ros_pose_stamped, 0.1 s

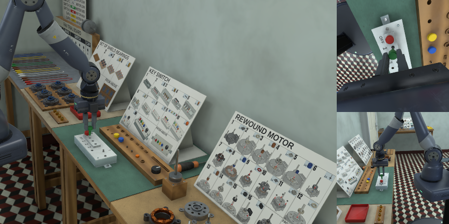R 391 -160 95, 1 0 -100, 96 -26 1, 21. Base. Camera -454 -1259 747, 71 59 -38, 66 -75 8
pose: {position: {x: 0.3906, y: -0.1599, z: 0.0951}, orientation: {x: 0.794, y: 0.607, z: 0.003, w: 0.001}}
gripper: {position: 0.0206}
base: {forward: 0.0000, left: 0.0000, turn_left: 0.000}

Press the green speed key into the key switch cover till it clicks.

pose: {position: {x: 0.3913, y: -0.1597, z: 0.0899}, orientation: {x: 0.795, y: 0.607, z: 0.003, w: 0.002}}
gripper: {position: 0.0000}
base: {forward: -0.0002, left: -0.0002, turn_left: 0.000}
